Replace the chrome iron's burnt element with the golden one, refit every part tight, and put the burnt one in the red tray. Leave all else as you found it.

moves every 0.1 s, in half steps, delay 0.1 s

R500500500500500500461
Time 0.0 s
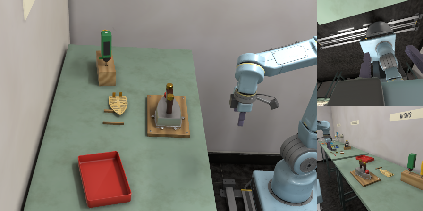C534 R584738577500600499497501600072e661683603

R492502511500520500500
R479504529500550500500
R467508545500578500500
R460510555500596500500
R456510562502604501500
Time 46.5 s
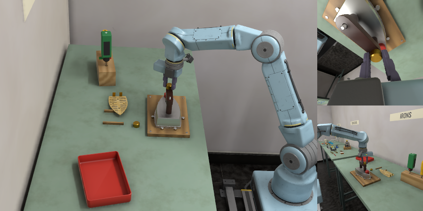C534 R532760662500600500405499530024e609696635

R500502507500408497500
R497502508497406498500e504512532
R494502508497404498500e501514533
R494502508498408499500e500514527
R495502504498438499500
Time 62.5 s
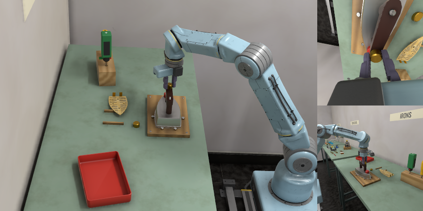C534 R532760664500600500414500449023e593699611

R495500506500424500500
R493500507500404500500
R489500505498392499500
R489500502498390499500
R488500499498390499500
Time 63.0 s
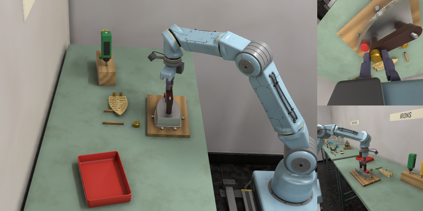C534 R530760666500600500476500403023e594699615

R488500496498388499500
R487500493498390499500
R489500492498390499500
R491500489498390499500
R492500487497392498500
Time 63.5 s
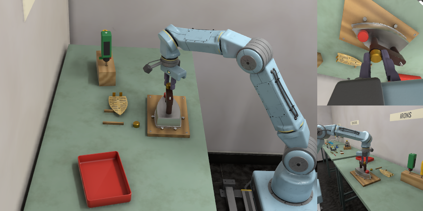C534 R527760665500600501579501439023e596699622

R496500485497390498500
R499500484498390499500
R499500484498390496500
R503500485498392496500
R505500486498394499500
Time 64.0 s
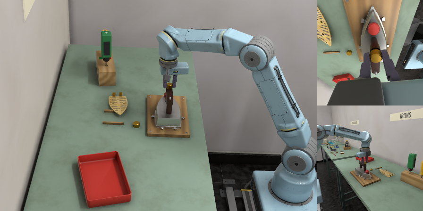C534 R527760662500600500592500538023e599698625

R507500487500396497500
R508500489500396497500
R511500491500396497500
R512500494500396497500
R512500497500394497500e518498520
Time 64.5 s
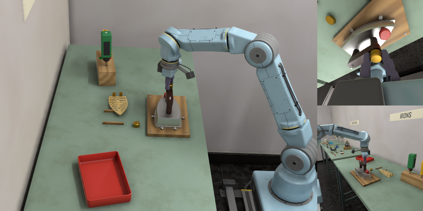C534 R528760660500600500528500596023e602697627

R513500499500396497500
R512500501498396499500
R510500503498396499500
R509500504498398499500
R507500507498400499500
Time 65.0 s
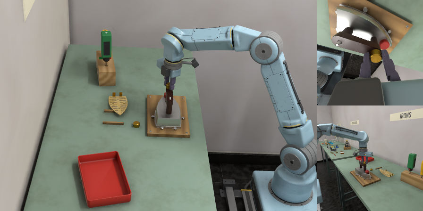C534 R531760660500600500434499575023e607696632

R506500509500400497500
R503500510500402497500
R500500510498406499500
R499500509498410499500e505512533
R496500509500406497500e506514536
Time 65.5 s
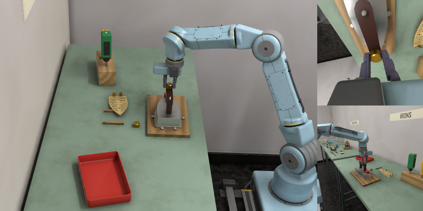C534 R532760663500600500401500485023e610698639

R496500509500404497500
R495502506498426499500
R496502502498458499500
R497502500500476497500e499510519
R496502499500480497500e504518532
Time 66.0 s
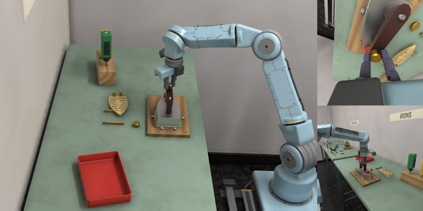C534 R532760665500600500426500433023e611700645

R496504499500482497500e505526548
R496504499501482498500e507536562
R495504496501482498500e505550575
R494502498500486500500e503554571
R496502499
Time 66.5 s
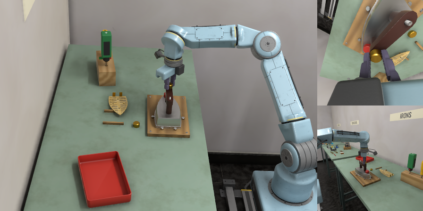C534 R532760665501600500437501422023e613708658

hold
R497502498499500502500
hold
hold
R497500498500500500510
R497500498500500500507
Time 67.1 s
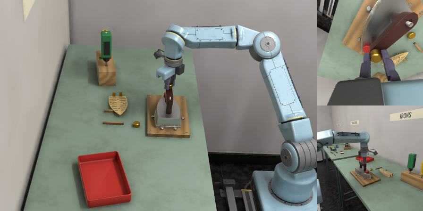C534 R532760665500600500439500421023e613711662

hold
hold
R497502498499510502500e498504506
R501502496499536502500
R505502494500564500500
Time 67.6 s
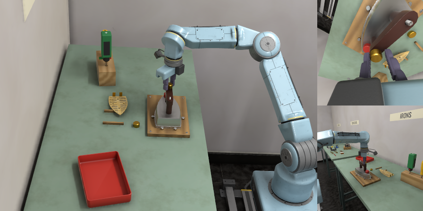C534 R532760665500600500434500425031e613711663

R507502490500586500500e503464455
R505500489500598500500e499450433
R504498488502600501500
R501500488502602501500
R498500489502602501500
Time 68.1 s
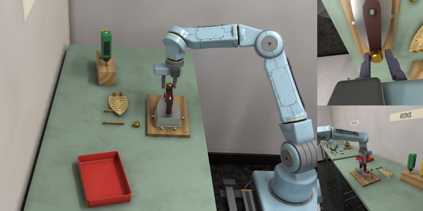C534 R533760662500600500400500509031e613702651

R497498488502602501500
R495500489500600500500
R491500491500600500500e490496483
R490500493502600501500e489496485
R489500495502602501500e487496481
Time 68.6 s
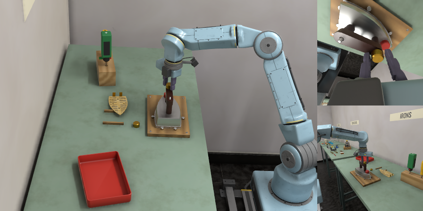C534 R531760660500600500450500587031e611700645

R486500495502604501500e484498481
R487500498500606500500
R489500502500606500500
R489500505502606501500
R490500507502606501500
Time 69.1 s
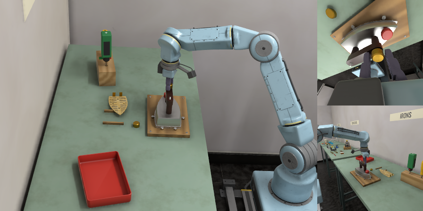C534 R528760660500600500546500589031e606699639

R491500509500604500500
R490500510500606500500e485504494
R493500513500606500500e486504495
R498502513500606500500e490502490
R501500513502608501500e491500489
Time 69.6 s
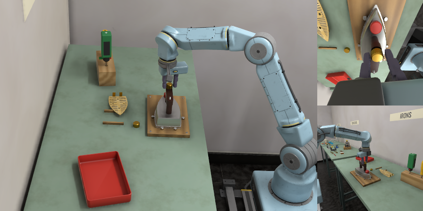C534 R526760662500600500600500509031e603700636

R502500514502610501500e492498487
R503500512500608500500e494498488
R507500510500606500500e495496487
R510500510502604501500e499496484
R511500505502604501500e502494484
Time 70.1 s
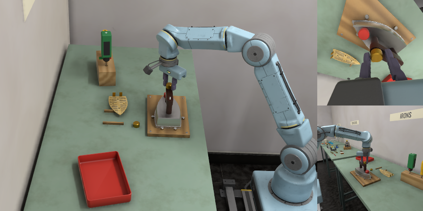C534 R527760665500600500567500426031e601699633

R512500504500606500500
R513498502500604500500
R513500502502604501500
R513500499502606501500
R512500494502606501500
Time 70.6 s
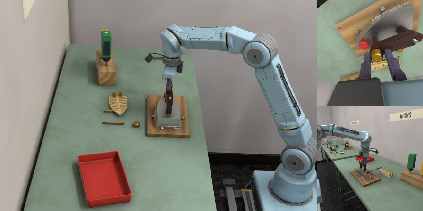C534 R531760666500600500464500407031e601697627

R510500493502596501500
R506500495500566500500
R502500497500538500500e486500475
R500500497500526500500
R499500494500524500500
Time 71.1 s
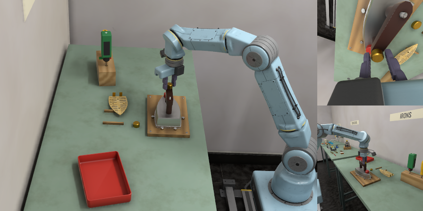C534 R532760664500600500419500441031e599697620

R501500498500524500500
R501500496500518500469
R501498498500510500500e481508474
Re491504486
hold
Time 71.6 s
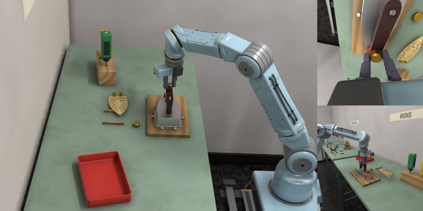C534 R532760664500600500412500453024e593698611

hold
hold
R499500502501486498500
R496500505501458498500e496504499
R495500506500430500500
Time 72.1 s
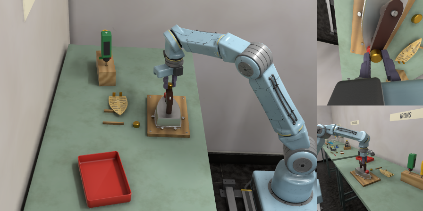C534 R532760664500600500416500446024e593698612

R493500507500406500500
R489500505500394500500
R488500503498392499500
R487500501498388499500
R487500498498390499500
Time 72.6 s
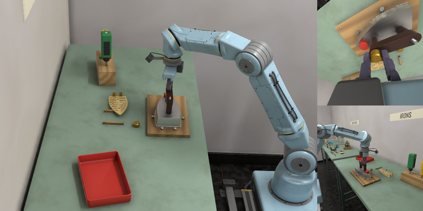C534 R530760666500600500503500400024e595699617

R486500495498390499500
R489500492498390499500
R490500490498390499500
R492500487498390499500
R493500485497390498500
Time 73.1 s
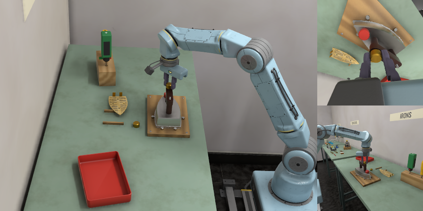C534 R527760665500600501583501444024e596699621

R497500483498392496500
R500500483498390496500
R503500485498390496500
R505500486497392498500
R508500486498394499500
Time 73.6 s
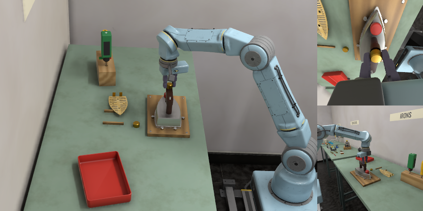C534 R527760662500600500590500544024e599698625

R509500487500396497500
R511500491500396497500e517496517
R512500494500396497500
R512500497500396497500
R511500498500394497500
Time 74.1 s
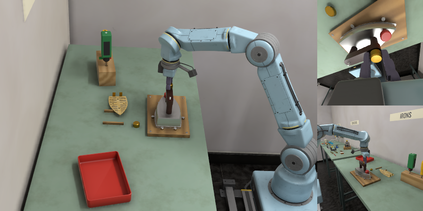C534 R529760660500600500502500600024e604697629

R512500501498396499500
R510500503498398499500
R509500504498400499500
R507500507498398499500
R506500509498398499500
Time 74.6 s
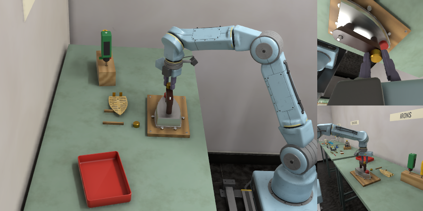C534 R532760661500600500418500558024e608696633

R503502510498400499500
R500502510500408497500e506508526
R499502509500410497500e507512535
R497502510498406499500
R496502509498404499500
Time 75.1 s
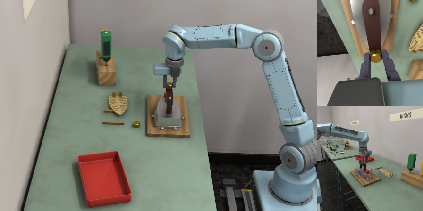C534 R532760664500600500404500471024e610698640

R495502506498420499500
R495502504498452499500
R496502499498474499500e502510518
R496502499500480500500e505514531
R496504499500482500500e509524546
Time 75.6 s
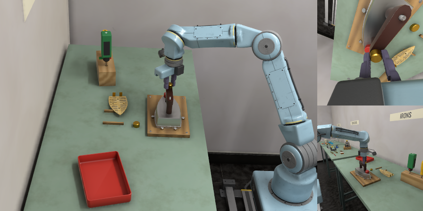C534 R532760665500600500428500431024e611701646

R496504499500482500500e508532560
R495506496498482499500e506546573
R494502498498484499500e504558580
R494498498499490502500e501548560
R496494499e501528533
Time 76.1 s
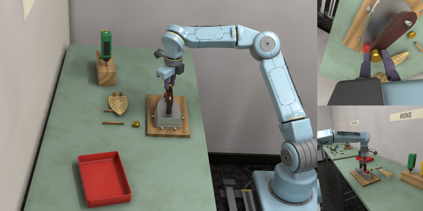C534 R532759665501600500438501421024e613710661

Re498512513
R497498498500502500500
hold
hold
R497482498500516500500
R494468495500536500500
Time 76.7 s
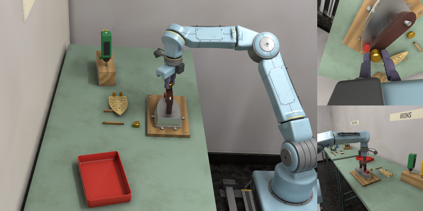C534 R532758665501600500438501422024e613713664

R481480492502562501500
R471502489502586501500e473486466
R462518485500594500500e463480449
R460524481502596501500e458478438
R457528484502594501500e456486444
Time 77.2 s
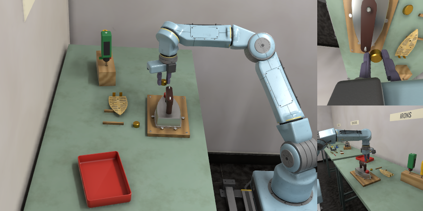C534 R525757662501600500402501481024e604708653

R459526485500592503500
R459526485502592501500
R458528482502596501500
R457530481502596501500
R458528482502596501500
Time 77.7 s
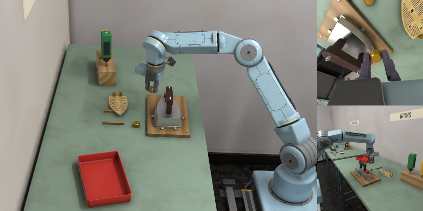C534 R514764658501600500418501557024e595710646

R456530483502596501500
R458530482502594501500e459528485
R462534485502596501500
R467542488500596500500e463522476
R471550489500594500500
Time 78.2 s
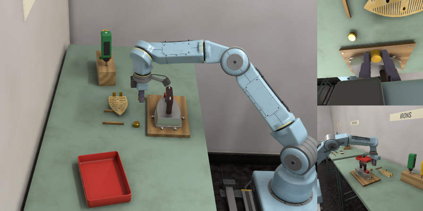C534 R503773654500600500495500600024e583717642

R480564490502570501500
R491574496502538501500
R498562499500514500500
R500542500500504500510
R500520500500500500509
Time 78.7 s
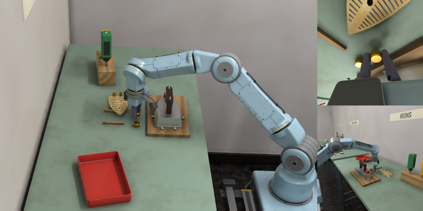C534 R498790651501600500546500589024e577722639

R500506500500500500500
hold
hold
hold
R498466499500500500503
R500428497
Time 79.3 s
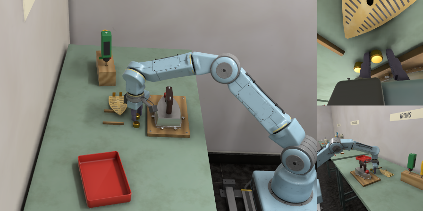C534 R498792651500600500547500588033e576723640

R507398497500508500500
R517392500500520500500
R546402501500550500500
R578420504500582500500
R596430507500600500500e586424480
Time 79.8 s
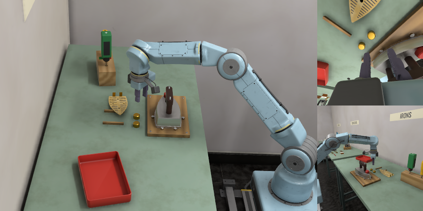C534 R503767651500600500563500577036e583713634

R597438506500606500500
R578466504500586500500
R553496501500558500500
R528508503500530497500
hold
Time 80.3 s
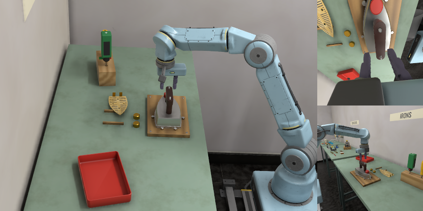C534 R525756652500600500600500505036e603697627

R500502500500500500500
hold
R500500500500500500500
R500504500
R502526501
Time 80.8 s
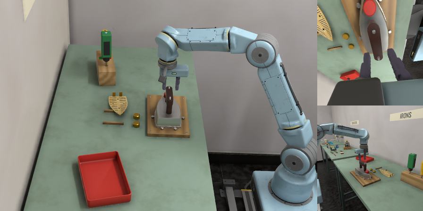C534 R526756653500600500600500503036e603697627

R502550504500498500500
R504552505
R506538502
R504520501
hold
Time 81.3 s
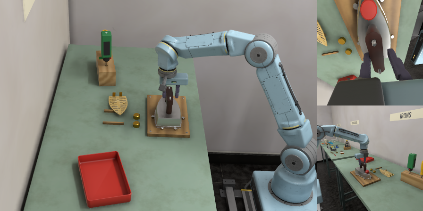C534 R527767653500600500600500504036e602697628

hold
R500498500500498500464
hold
R500500500500500500500
hold
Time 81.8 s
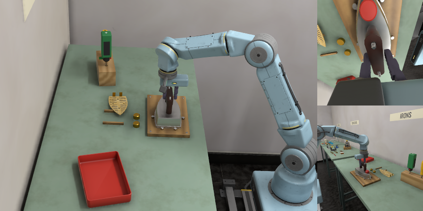C534 R527767653500600500600500505025e602697629

hold
hold
hold
hold
R500488500
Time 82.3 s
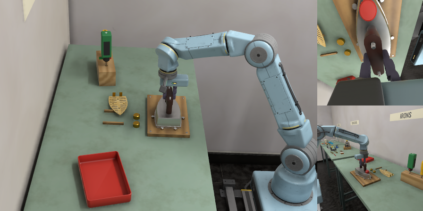C534 R527767653500600500600500504024e602697628

R500472500
R500450500
R500432500
R500422500
R500422507500496500500
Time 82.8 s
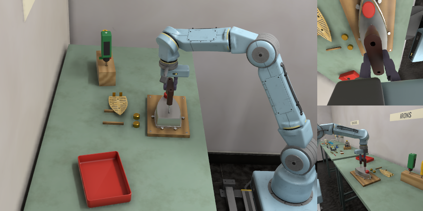C534 R527752653500600500600500505024e603696627

R502446538500474500500
R502476573500448500500e492520549
R504498594498432499500e489530566
R505508600498428499500e488534565
R504514597500424500500e486538561
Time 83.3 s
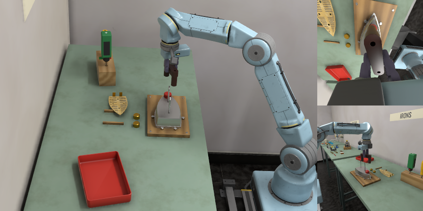C534 R527745672501600499586500550024e601702639

R504520594500424500500
R505538585500418500500
R503566571500410500500
R501590553500412500500
R500604534500420500500
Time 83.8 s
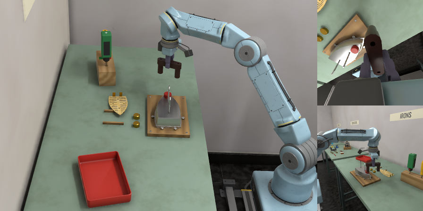C534 R528760694501600500525500597024e599712653

R502602518500442500500
R501590506502470501500e509516529
R501570498502490501500
R501544498500498500500
R500522497500500500512
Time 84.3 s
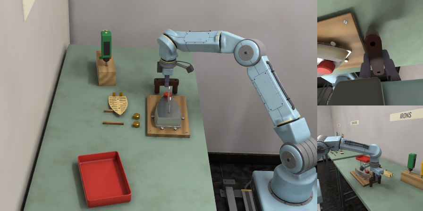C534 R529781696501600500497500600024e600717660

R500508500
hold
hold
hold
hold
R499468492500508500500
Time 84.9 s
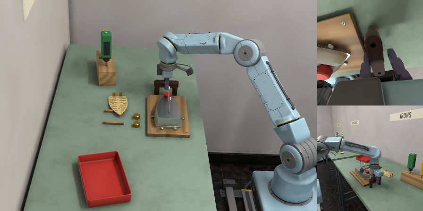C534 R528783696500600500497500600036e600717660

R497440483500520500500
R495444469500550500503
R492468457500578500500
R491480451502590501500
R490480449502594501500
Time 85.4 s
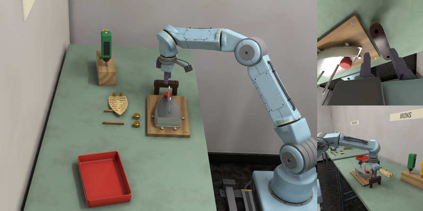C534 R527772689500600500540500591039e599710651

R490480449500594500500e497478463
R492482450500592500500e497480466
R492482450500592500500e495480462
R492494457500580500500
R493510465500566500500
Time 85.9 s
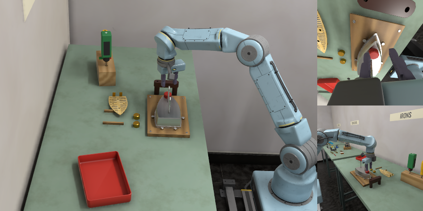C534 R525767675500600500596500527039e598705641

R497512480500540500500
R499504492
R500502500500502500500
hold
R500502500
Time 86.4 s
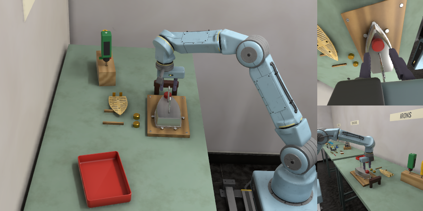C534 R524769671500600500600500503039e598704639

R503518502
R506538505
R505540506
R506530505
R504518501
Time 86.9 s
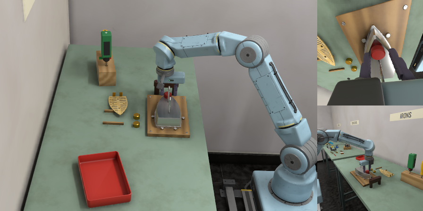C534 R525776672501600500600499503039e597705640

hold
hold
R502500501500500500461
hold
hold
